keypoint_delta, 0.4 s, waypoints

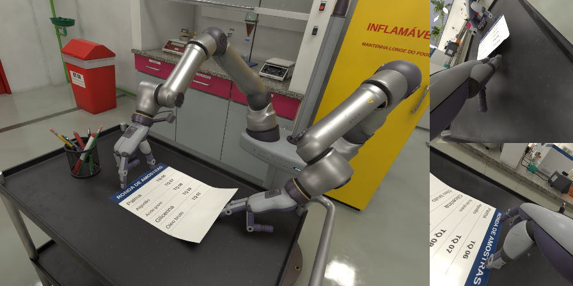R -182 473 565, 16 98 -9, -57 1 -82, 62, tips 19 -5 137, 28 111 138, 6 36 99, -11 31 88. L 166 503 406, -4 97 -23, 97 -1 -22, 34, tips 61 -114 82, 34 -159 105, 6 -170 111, -10 -25 88. Camera 1340, 6 51 86, 99 -11 0

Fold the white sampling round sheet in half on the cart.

R500506500503500504497500496t500500500i500500500m500500500r500500500 L500500500504500499496500501t501500499i500499500m500500500r500500500
